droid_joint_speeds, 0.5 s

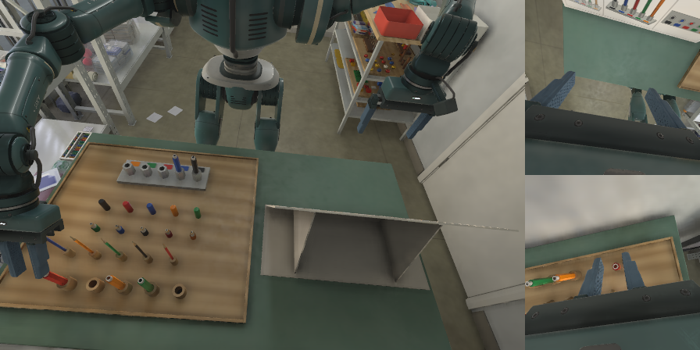R joints 87 26 -93 43 -100 53 -160, 744 -279 941, 55 0 -83, 1 -100 0, 30. L joints -18 117 18 107 114 -81 24, 393 396 1043, 0 0 -100, 0 -100 0, 110. Torso joints 382. Base. Camera 842 98 1420, -60 3 -80, -7 99 9

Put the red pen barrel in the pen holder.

[-0.12, -0.04, -0.01, -0.09, -0.01, -0.12, -0.02, 0.73, 0.00, 0.00, 0.00, 0.00, 0.00, 0.00, 0.00, 0.00, 0.000, 0.000, 0.000, 0.000]
